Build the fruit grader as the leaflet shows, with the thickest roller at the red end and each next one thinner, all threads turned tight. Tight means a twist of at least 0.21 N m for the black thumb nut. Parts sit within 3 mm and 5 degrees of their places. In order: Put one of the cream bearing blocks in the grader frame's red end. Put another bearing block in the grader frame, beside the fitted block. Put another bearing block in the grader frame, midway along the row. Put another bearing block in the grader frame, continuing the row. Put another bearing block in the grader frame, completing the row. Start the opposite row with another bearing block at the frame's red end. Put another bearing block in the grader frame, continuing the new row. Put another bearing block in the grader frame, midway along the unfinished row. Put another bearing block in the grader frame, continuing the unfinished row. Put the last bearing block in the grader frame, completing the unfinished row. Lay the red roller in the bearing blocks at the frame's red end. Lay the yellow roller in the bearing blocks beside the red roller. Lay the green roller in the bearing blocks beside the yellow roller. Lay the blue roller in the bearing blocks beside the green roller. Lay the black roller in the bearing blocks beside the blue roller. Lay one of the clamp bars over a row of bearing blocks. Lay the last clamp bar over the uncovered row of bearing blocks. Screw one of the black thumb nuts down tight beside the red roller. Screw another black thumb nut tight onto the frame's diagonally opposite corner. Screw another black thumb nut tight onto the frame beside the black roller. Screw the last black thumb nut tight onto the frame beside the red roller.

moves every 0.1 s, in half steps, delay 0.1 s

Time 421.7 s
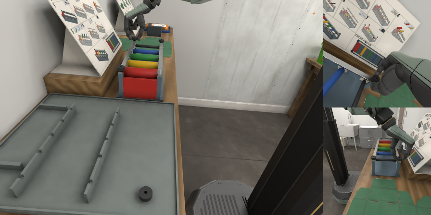C534 R468569514500600500401500512012t520533648i521575650m508553577r487550568e549501447

hold
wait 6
R501498497
hold
hold
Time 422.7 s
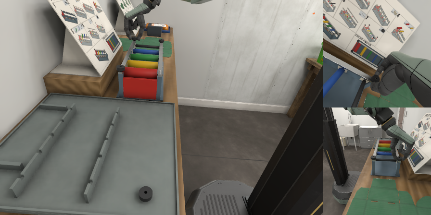C534 R468569514500600500401500512012t520534648i521575650m508554575r487551568e549502447

Rt501512497m500500501r500500501
Rt500500499i500500499m500500502r500499502
Rt500495500i501505500m500500503r500499503
Rt496496500i505504500m500500503r500499503
Rt489500500i511500500m500500503
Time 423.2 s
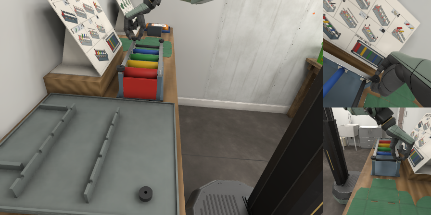C534 R468569514500600500401500511016t519531648i522578650m508554578r487550570e549502447

Rt484506500i515494500r500500502
Rt485509500i513491500m500500502r500500502
Rt493509500i506491500
Rt503511500i498489498m500500502
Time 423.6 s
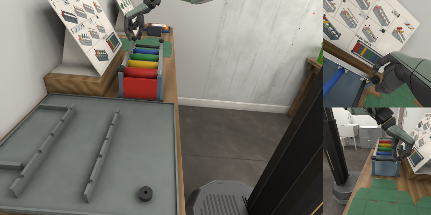C534 R468569513500600500401500511008t502536649i539572650m508554581r487549573e549502447

Rt510513499i493487496r500500501
Rt512509500i493490497
Rt512508499r500500501
Rt512507499i494491497
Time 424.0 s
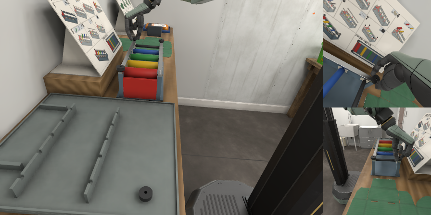C534 R468569514500600500401500511001t504541649i536568650m508554582r487549574e549502447

Rt513508498i494491496m500500501r500500501
Rt514509498i493491496
Rt514510497i492491495
Rt514511496i492490495
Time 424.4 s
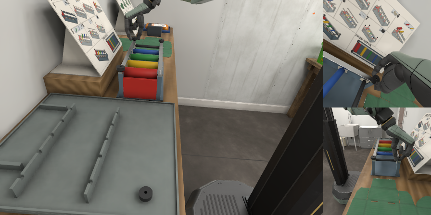C534 R468569514500600500401500511007t508536649i531571650m508554583r487549575e549502447

Rt514513496i494489495
Rt512514496i496487496
Rt505500500i497500500
Rt503498500i499502500
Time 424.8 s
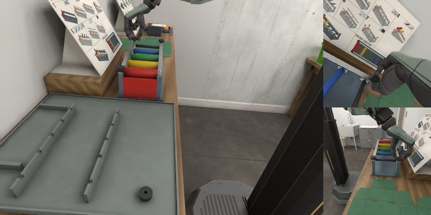C534 R468569514500600500401500511013t518533649i522576650m508554583r487549575e549502447

Rt501496500i500504500
Rt498497499i502503499
Rt491500500i508500500
Rt485505500i514496500
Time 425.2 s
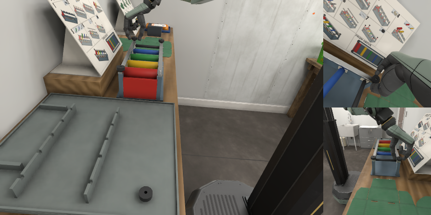C534 R468569513500600500401500511018t518529649i523580650m508554583r487549575e549502447

Rt484509500i515492500
Rt490510499i509491499
R500500500t500510500i501490499
Rt508512499i494488497
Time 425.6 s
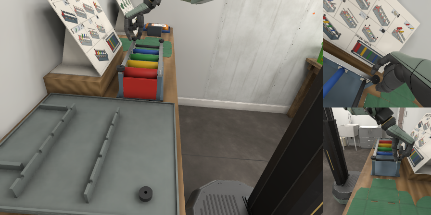C534 R468569513500600500401500511005t501539648i539571650m508554583r487549575e549502447

Rt511513499i492487496
Rt512508500i494490497
Rt513508499
Ri494491496
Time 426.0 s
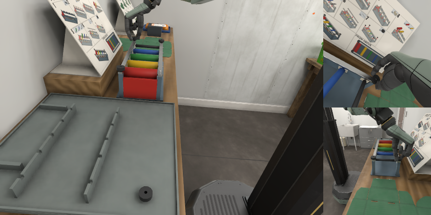C534 R468569513500600500401500511002t504540649i536569650m508554583r487549575e549502447

Rt514509498i493491496
Rt514510497i492491495
Rt514511496i492490495
Rt514513496i493488495
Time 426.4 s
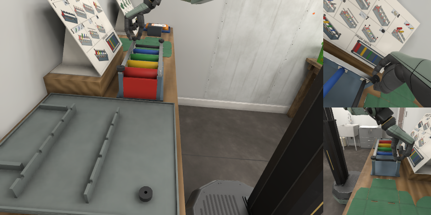C534 R468569513500600500401500511009t510535649i530573650m508554583r487549575e549502447

Rt512514496i495487496
Rt509515496
Rt502499500i498501500
Rt500496499i499504499
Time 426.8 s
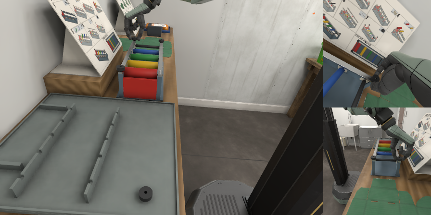C534 R468569514500600500401500511012t520534649i522576650m508554583r487549575e549502447

Rt499496499i501504499
Rt494498500i506502500
Rt487502500i512498500
Rt484507500i515493500
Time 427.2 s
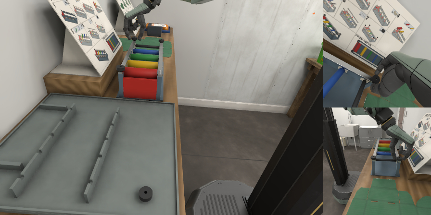C534 R468569513500600500401500511018t516530649i525580650m508554583r487549575e549502447

Rt486509500i512491500
Rt495510500i504491500
Rt505512499i496489498
Rt511513499i492487496
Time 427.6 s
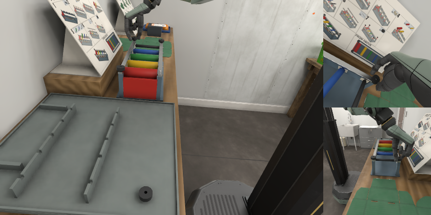C534 R468569513500600500401500511003t501540649i538569650m508554583r487549575e549502447

Rt513508500
Ri495491497
Rt513508499i495492497
Rt513508498i494491496
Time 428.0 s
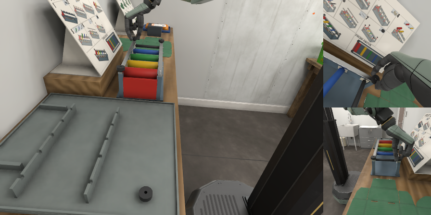C534 R468569514500600500401500511002t505540649i535569650m508554583r487549575e549502447

Rt513509497i493491495
Rt513510496i492490495
Rt514511496i493490495
Rt513513496i494489496
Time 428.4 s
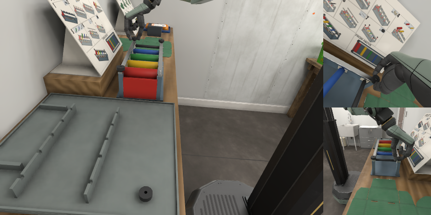C534 R468569514500600500401500511009t511535649i528573650m508554583r487549575e549502447

Rt511514496i496488496
Rt505499500i497501500
Rt502497500i499503500
Rt501496500i500505500
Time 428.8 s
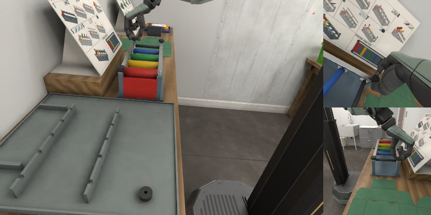C534 R468569514500600500401500511013t519533649i521576650m508554583r487549575e549502447

Rt497497500i503503500
Rt490500500i509500500
Rt485505500i515494500
Rt485509500i515491500
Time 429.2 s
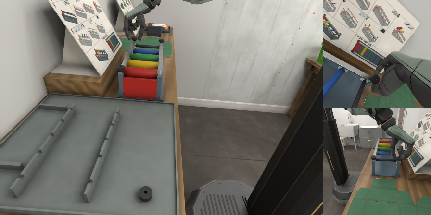C534 R468569513500600500401500511017t513530649i528579650m508554583r487549575e549502447

Rt492510500i508491500
Rt501511499i499490498
Rt509513499i493487497
Rt511513498i492487496
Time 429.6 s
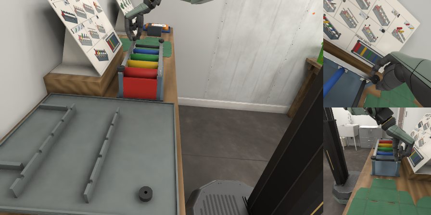C534 R468569514500600500401500511001t503541649i538568650m508554583r487549575e549502447

Rt512508500i494491497
Rt512507499i494491496
Rt513508499i494492496
Rt514508498i493491496
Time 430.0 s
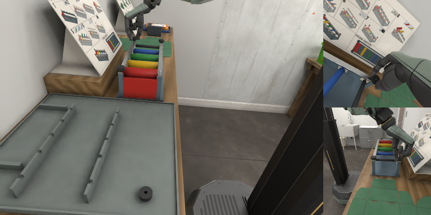C534 R468569514500600500401500511003t505539649i534569650m508554583r487549575e549502447

Rt515510497i493491495
Rt515511496i493490495
Rt514513496i494488495
Rt512514496i495487496
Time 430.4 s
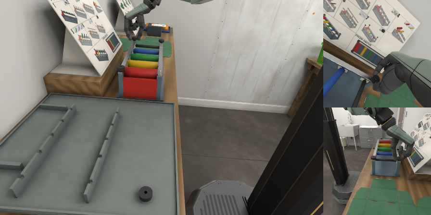C534 R468569514500600500401500511011t513534649i527575650m508554583r487549575e549502447

Rt510515496
Rt503499500i498501500
Rt501496499i500504499
Rt499497499i502503499
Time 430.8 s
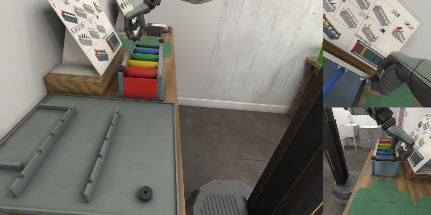C534 R468569514500600500401500511015t519532649i521577650m508554583r487549575e549502447

Rt493499500i507501500
Rt486503500i513497500
Rt483508500i515492500
Rt489510500i511491500
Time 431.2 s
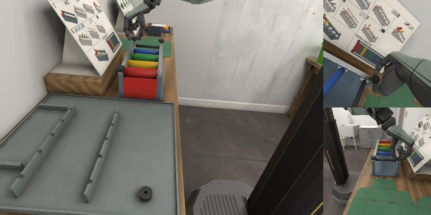C534 R468569514500600500401500511016t509531649i532578650m508554583r487549575e549502447

Rt498510500i503491499
Rt507512499i495488497
Rt511513498i492487496
Rt512509499i493491497
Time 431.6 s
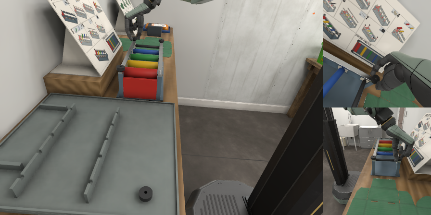C534 R468569514500600500401500511001t503541649i537567649m508554583r487549575e549502447

Rt512508499
Rt513509499i494491497
Rt513510498i494491496
Rt513510497i493491496
